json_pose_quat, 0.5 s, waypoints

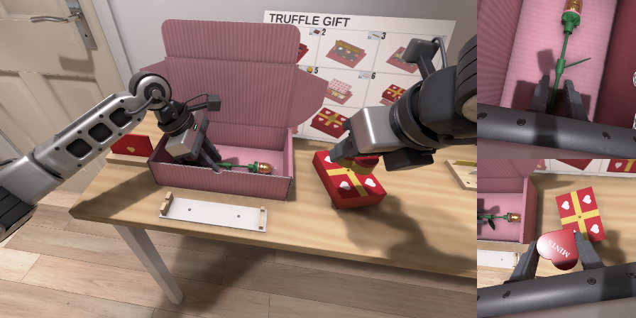R 412 -128 949, 50 14 -86, 27 -96 0, 53. L 480 129 820, 10 -46 -88, -99 -2 -10, 22. Base. Head 9 45. Camera 121 13 1198, 70 11 -70, 16 -99 0
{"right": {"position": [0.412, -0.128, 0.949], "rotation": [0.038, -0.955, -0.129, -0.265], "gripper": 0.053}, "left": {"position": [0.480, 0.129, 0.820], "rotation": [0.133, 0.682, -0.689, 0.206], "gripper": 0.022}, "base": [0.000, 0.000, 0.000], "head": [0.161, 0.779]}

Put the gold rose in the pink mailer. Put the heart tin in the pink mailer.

{"right": {"position": [0.413, -0.127, 0.950], "rotation": [0.037, -0.955, -0.129, -0.265], "gripper": 0.043}, "left": {"position": [0.462, 0.138, 0.907], "rotation": [0.132, 0.682, -0.689, 0.206]}, "head": [0.160, 0.779]}
